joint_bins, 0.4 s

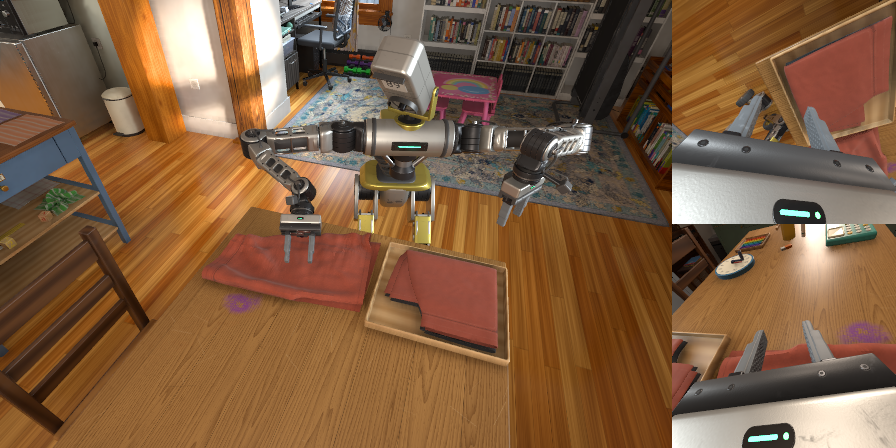R joints 89 82 -95 126 26 -47 72, 518 -328 132, 91 0 -42, 0 -100 0, 51. L joints 119 47 -94 94 111 -106 87, 436 229 229, 0 0 -100, 61 -79 0, 60. Torso joints 235. Base. Camera 1190 -203 840, -75 -3 -66, -4 100 0

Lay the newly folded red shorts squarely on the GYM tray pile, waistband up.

128 128 128 128 128 128 128 117 128 127 128 128 128 128 128 139 128 128 128 76
